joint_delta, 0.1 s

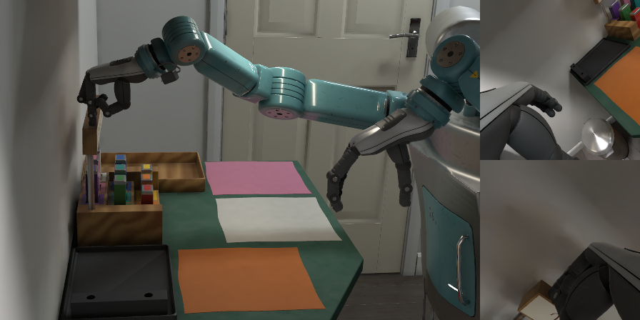R joints 113 13 -58 51 34 -76 40, 807 -186 1052, 33 -7 -94, 92 -18 33, 0, tips 21 44 80, 18 46 124, 6 44 75. L joints 147 61 -80 134 99 -96 72, 418 216 1041, 0 0 -100, -100 4 0, 87, tips 15 4 124, 21 -97 126, 4 -98 125. Torso joints 133. Base. Camera 797 1111 1416, -19 -93 -32, -98 19 4

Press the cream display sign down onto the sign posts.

R513494504486507489487500t500500500i501494498m500500500 L483497505503496528468480t500488500i500511500m500512500 B500500500
